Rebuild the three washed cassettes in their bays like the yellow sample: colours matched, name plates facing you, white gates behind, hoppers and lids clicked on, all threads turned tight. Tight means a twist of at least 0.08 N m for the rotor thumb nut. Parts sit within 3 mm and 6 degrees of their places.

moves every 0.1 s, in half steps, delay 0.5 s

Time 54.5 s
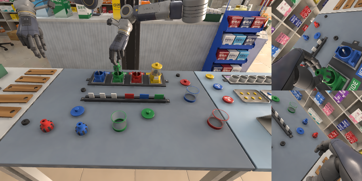C540 R393561392500600500533500406067t515506625i524588625m506588625r490540566l479539560e364506491 L475581408500600500543500590013t516465623i523438624m506437625r490457556l478458551e560518403

hold
Lt500483494i499508498m500512495
hold
hold
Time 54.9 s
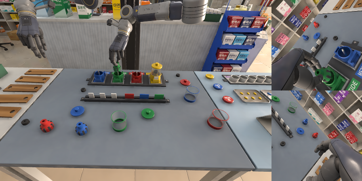C540 R393561392500600500533500406067t515506625i524588625m506588625r490540566l479539560e364506491 L475581408500600500544500590013t516465623i523438624m506437625r490457556l478458551e560518403

L502500504496500498500
L504502504494500498500
L502506504496500498500
L502510502
L502514502
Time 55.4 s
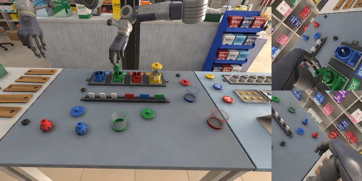C540 R393561392500600500533500406067t515506625i524588625m506588625r490540566l479539560e364506491 L475581408500600500544500590013t515465624i523438625m506437625r490457556l478458551e560518403

L502518502
L502524502
L502528502e498510500
L502530502e498510500
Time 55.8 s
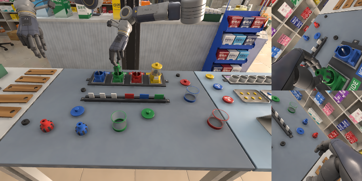C540 R393561392500600500533500406067t515506625i524588625m506588625r490540566l479539560e364506491 L475583408501600497544502590013t515466624i523438625m506437625r490457556l478458551e558519403

L502530502
L502528504
L502522504
L502514502
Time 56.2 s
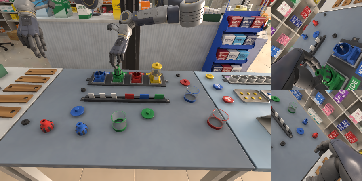C540 R393561392500600500533500406067t515506625i524588625m506588625r490540566l479539560e364506491 L475588408501600497544502590013t515466624i523438625m506437625r490457556l478458551e558522403

L502508502
hold
hold
hold
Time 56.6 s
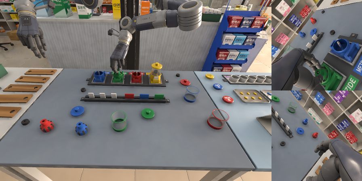C540 R393561392500600500533500406067t515506625i524588625m506588625r490540566l479539560e364506491 L475594408501600497544502590013t515466624i523438625m506437625r490457556l478458551e557525403

R514504486500496500500t500508500i499492500m501492500 Lt500491497i500504499m500506498
R530510466500494500500t500511500i499488500m501488500 Lt500501500i500501500m500501500
R544518448500490500500t500511500i500488500m500488500 Lt500502500i500498500m500499500
R552522434498488500500t500509500i500495500m500495500e494504412 L502494500t500502500i500497500m500497500
R558522428498488500500t500503500i500495500m500496500e500506402 L502474500502500502500t500503500i500496500m500496500
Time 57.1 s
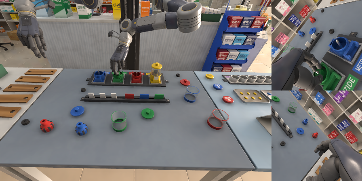C540 R393561392500600500533500406067t515506625i524588625m506588625r490540566l479539560e364506491 L475596408501600497544502590013t515465624i523438625m506437625r490457556l478458551e557526403

R560522428500488502500t500503500i500497500m500497500e506516398 L508452500504498502500
R560524428500486500500e512518400 L542446496504498502500t500504500i500499500r500502504l500501503e554462510
R560526428498486500500t500510498i500495499m500495499r500500498l500500498 L580452490t500504500i500499500e598452526
R562526428498488500500t500501500i500499500m500499500r500500501l500499500 L600460486r500502507l501502506e616456546
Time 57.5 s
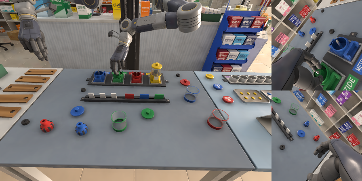C540 R400565383501600501539500408044t515517625i524576626m506576625r490540566l479539560e363507476 L475595408501600497544502590017t515468624i523436625m506436626r490457556l478458551e557526403

R562524428498488500500i500501500m500501500r500500501 L604464486500498500500r500500504l500501503e620458562
R558524428498486502500l500500501 L604466484500496500500r500500504l500500503e618454578
R558526428498486500500 L602470484l500500502e610452594
R558526428498488500500 L602470484500498500500r500500502e600448610
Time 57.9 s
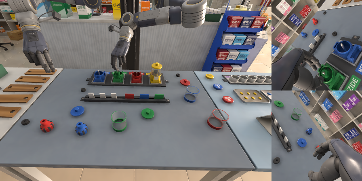C540 R413570366501600501548500412037t515520625i524572626m506572625r490540566l479539560e365511454 L481586407500600500543500590024t515471624i523433625m506432626r490458558l478459552e569518406

R558528430498488500500 L604472486r500500502e588454624
R558528428498488500500 L606472486500496500500l501500501e578480634
R556530428498488500500 L606472484r500501501e558484634
R554532432498488500500 L606472482e538488628
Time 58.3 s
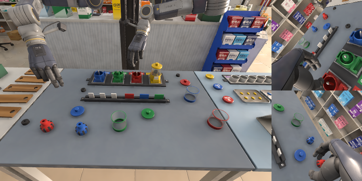C540 R426576349500600501557501418036t515521625i524572625m506572625r490540566l478539560e374516435 L504578403500600500541501591026t515474624i523433625m506432626r490459563l478460557e595508423

R548532438498488500500 L606472482500498498500l500501501e528502618
R532532458498492500500 L604474484e514500602
R516530480 L604476486500498500500e502496586
R502518496 L604476486500496500500
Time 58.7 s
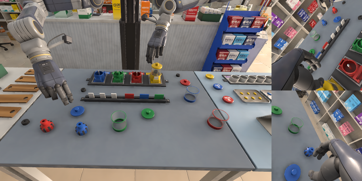C540 R439583332500600501564500423036t515521625i524572625m506572625r490540566l478539560e389523418 L527572400499600500539500592026t515474624i523433625m506432626r490459565l479460559e612501452

R498504502500500500500 L604476486
L602480486
L596484484500498498500e500520524
L576492488e500514512
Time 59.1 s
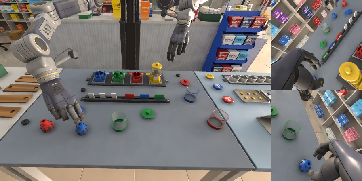C540 R449591321500600501570500428036t515521625i524572625m506572625r490540566l478539560e404529410 L551566395500600500538500593026t515474624i523433625m506432626r490460566l479461560e616500477

R498498502 L552498494e500510502
L524500498
hold
hold
